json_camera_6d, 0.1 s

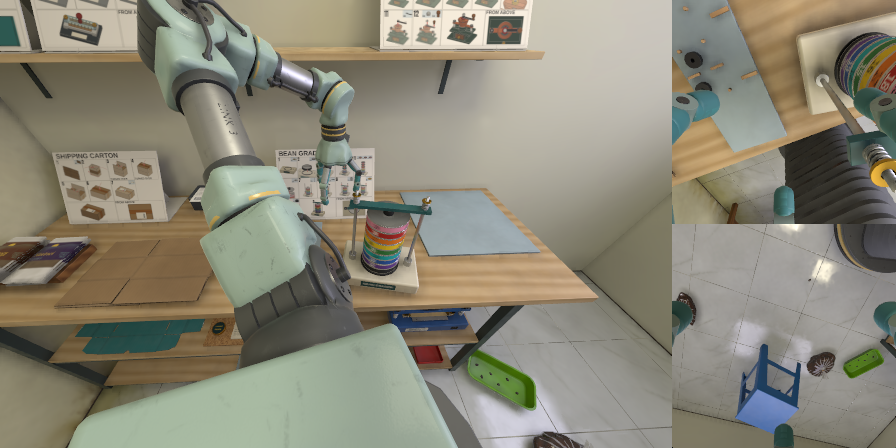R 394 579 -171, 1 76 65, 15 -65 75, 140, tips 0 -79 146, 67 39 146, -68 39 147. L -6 -101 649, 0 76 65, 99 -9 10, 106, tips 0 63 147, 52 -30 147, -51 -30 147. Base. Head 74 41. Camera 646, 0 -76 -66
{"right": {"position": [0.394, 0.579, -0.171], "rotation": [-0.989, -0.091, 0.115, 0.147, -0.648, 0.747], "gripper": 0.140, "thumb": [0.000, -0.079, 0.146], "index": [0.067, 0.039, 0.146], "middle": [-0.068, 0.039, 0.147]}, "left": {"position": [-0.006, -0.101, 0.649], "rotation": [-0.140, -0.647, 0.750, 0.990, -0.094, 0.104], "gripper": 0.106, "thumb": [0.000, 0.063, 0.147], "index": [0.052, -0.030, 0.147], "middle": [-0.051, -0.030, 0.147]}, "base": [0.000, 0.000, 0.000], "head": [1.285, 0.714]}

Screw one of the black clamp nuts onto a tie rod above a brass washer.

{"right": {"position": [0.394, 0.578, -0.171], "rotation": [-0.989, -0.091, 0.116, 0.147, -0.648, 0.748], "gripper": 0.140, "thumb": [0.000, -0.079, 0.147], "index": [0.067, 0.039, 0.146], "middle": [-0.068, 0.039, 0.147]}, "left": {"position": [-0.042, -0.085, 0.699], "rotation": [-0.284, -0.628, 0.724, 0.959, -0.189, 0.213], "gripper": 0.088, "thumb": [0.000, 0.056, 0.147], "index": [0.042, -0.024, 0.147], "middle": [-0.041, -0.024, 0.147]}, "base": [0.000, 0.000, 0.000], "head": [1.283, 0.714]}
